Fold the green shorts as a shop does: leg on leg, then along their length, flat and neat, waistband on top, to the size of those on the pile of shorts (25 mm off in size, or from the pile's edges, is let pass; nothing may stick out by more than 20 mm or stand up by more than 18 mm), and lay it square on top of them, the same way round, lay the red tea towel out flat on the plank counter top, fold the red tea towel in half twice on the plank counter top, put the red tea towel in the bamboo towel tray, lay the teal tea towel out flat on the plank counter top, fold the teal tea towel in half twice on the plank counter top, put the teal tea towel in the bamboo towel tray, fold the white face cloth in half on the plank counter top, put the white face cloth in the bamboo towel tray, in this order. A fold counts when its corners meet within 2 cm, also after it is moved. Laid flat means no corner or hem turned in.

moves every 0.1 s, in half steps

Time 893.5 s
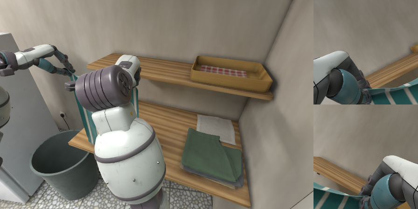C535 R479560372504577563522438575000t522547654i532562655m506561655e504635272 L410561396538577550469562428000t520451654i530436655m506437654e325635334

R516524547504500499500 L514524548504500499500
R516524547506500498500 L514522548504500499500
R515522543506500498500 L515520543506500498500
R514520542506500498500 L514520542506500498500
R514522542506500498500 L514522542506500498500
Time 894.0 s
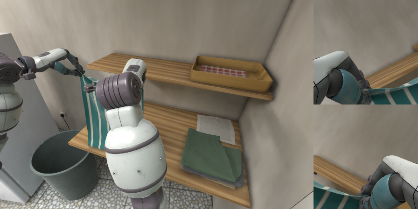C535 R484567385505575566521435573000t522547654i532562655m506561655e502638271 L415568409539575553470565430000t520451654i530436655m506437654e325638331

R514524542508500497500 L515522543508500497500
R514524542508500497500 L514524542508500497500
R514524542508500497500 L514526542508500497500
R514526540508500497500 L514528540508500497500
R514530540509500497500 L514528540509500497500
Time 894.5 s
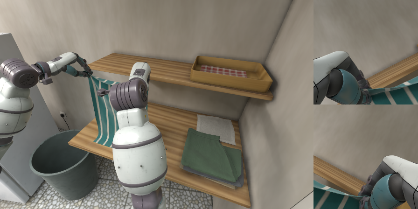C535 R488573396507571570519430569000t522547654i532562655m506561655e499640269 L419574420541571557471570434000t520451654i530436655m506437654e326640328

R513530538509500497500 L513528538509500497500
R513530538509500497500 L511530538509500497500
R512530536510500499500 L511532538509500497500
R512534536510500499500 L512532536509500495500
R512534534509500497500 L512532534509500495500
